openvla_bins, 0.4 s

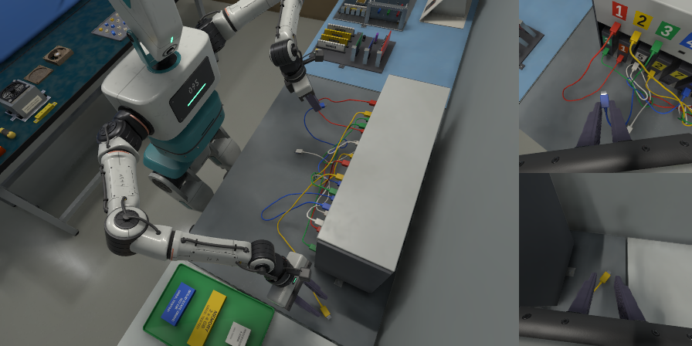R 159 355 825, 60 63 49, -49 78 -39, 37. L 194 -234 1044, 50 38 78, 19 83 -53, 16. Base. Camera 968, -13 -51 -85

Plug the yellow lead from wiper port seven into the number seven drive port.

129 129 130 128 128 128 74 140 147 101 135 160 175 0 128 128 128
